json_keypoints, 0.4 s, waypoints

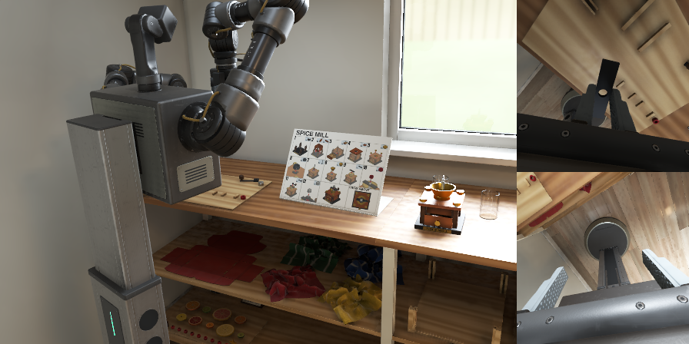R 316 -20 467, 0 0 -100, 0 -100 0, 110. L 496 518 195, 0 0 -100, 75 -66 0, 22. Base. Camera -651 -1145 755, 65 68 -33, 71 -70 -6
{"right": {"points": [316.1, -19.4, 587.5, 316.0, 45.4, 467.4, 316.0, -84.6, 467.6]}, "left": {"points": [496.1, 517.2, 314.5, 511.9, 503.8, 194.5, 480.6, 531.3, 194.6]}, "base": [0.0, 0.0, 0.000]}

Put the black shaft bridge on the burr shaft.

{"right": {"points": [315.7, -20.9, 586.6, 315.7, 44.1, 466.7, 315.6, -85.9, 466.6]}, "left": {"points": [537.3, 436.4, 399.1, 541.1, 427.3, 279.1, 534.1, 446.0, 279.1]}, "base": [-0.4, 0.0, 0.000]}
